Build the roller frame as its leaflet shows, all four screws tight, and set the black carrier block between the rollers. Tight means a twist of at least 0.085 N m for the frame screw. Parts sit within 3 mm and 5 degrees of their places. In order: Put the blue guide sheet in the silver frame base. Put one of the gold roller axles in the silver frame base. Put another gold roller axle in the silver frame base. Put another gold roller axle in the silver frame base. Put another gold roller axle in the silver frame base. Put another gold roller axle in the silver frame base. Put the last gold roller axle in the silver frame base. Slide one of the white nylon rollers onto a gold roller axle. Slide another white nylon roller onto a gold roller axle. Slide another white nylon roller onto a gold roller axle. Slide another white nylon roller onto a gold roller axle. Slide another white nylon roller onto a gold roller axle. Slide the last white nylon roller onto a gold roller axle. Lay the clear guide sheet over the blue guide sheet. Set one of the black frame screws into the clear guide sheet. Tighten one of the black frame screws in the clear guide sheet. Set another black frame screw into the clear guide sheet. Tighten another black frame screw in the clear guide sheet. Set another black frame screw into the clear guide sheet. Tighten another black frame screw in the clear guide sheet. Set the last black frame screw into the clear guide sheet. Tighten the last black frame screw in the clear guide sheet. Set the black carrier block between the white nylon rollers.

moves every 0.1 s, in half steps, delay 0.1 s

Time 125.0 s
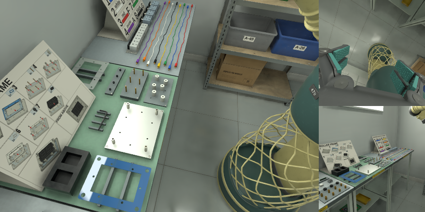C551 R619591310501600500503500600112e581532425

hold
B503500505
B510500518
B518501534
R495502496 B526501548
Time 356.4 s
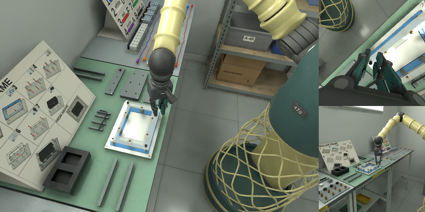C551 R508660375501600500412501453018e539547478

R508500506499398502500
R506500507498398499500e499532528
R504500511500398500500e500532526
R502500510500400500500e499528522
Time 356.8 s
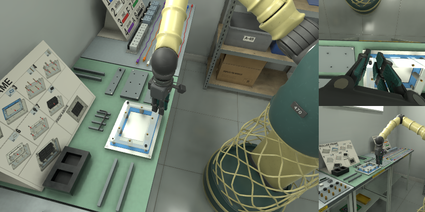C551 R509660377501600500471500404018e538553483

R502500510500400500500e500524520
R499500508500402500500
R497500507500404500500
R495500507498404499500
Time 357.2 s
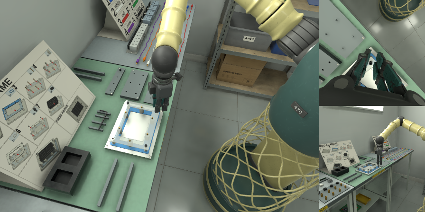C551 R509661379501600500537500407018e538557486

R493500506498402499500
R491500505500402500500
R492498503500402500500e498522510
R491500500500402500500
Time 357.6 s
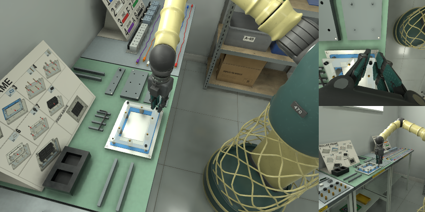C551 R508661380501600500590499457018e539560489

R491502500500402500500
R490500498500404500500
R491500496500402500500
R492498494500402500500
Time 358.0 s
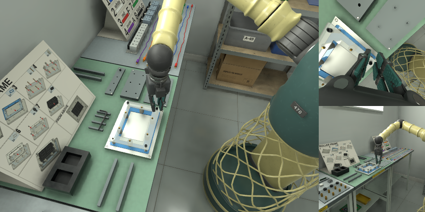C551 R505661380501600500592499539018e537564489

R494498493500404500500e494516499
R495500491500402500500
R496502489498398499500
R498500488498398499500
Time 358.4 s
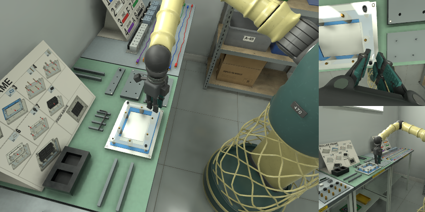C551 R504661379501600500540499592018e536567489

R500498489499400502500
R500500489499404502500
R501500492500420500500
R502500494500444500482
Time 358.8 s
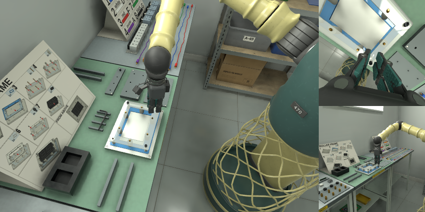C551 R504661377501600500467500594018e535569488

R502498496500472500500
hold
hold
R500500500500510500500e500506504
